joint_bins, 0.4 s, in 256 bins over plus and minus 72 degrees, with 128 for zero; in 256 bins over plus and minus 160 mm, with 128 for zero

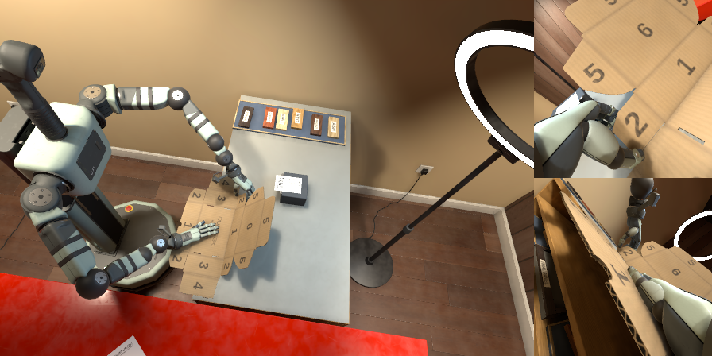R joints 68 46 57 102 -29 27 -106, 508 -106 814, 39 24 -89, 76 47 46, 25, tips 47 87 62, 22 120 81, 4 128 86, -15 121 82. L joints 90 23 64 68 24 4 -50, 652 74 889, 0 -27 -96, -97 23 -7, 44, tips 12 -11 104, 18 -68 105, 3 -68 105, -10 -68 102. Torso joints 772. Base. Camera 755 -569 2179, -1 50 -86, 99 14 7

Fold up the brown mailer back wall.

128 128 128 128 128 128 128 69 128 127 127 128 128 128 128 128 128 128 130 127 133 121 120 130 135 141 123 140 128 128 128 128 128 128 128 128 128 128 128 128 128 128 128 128
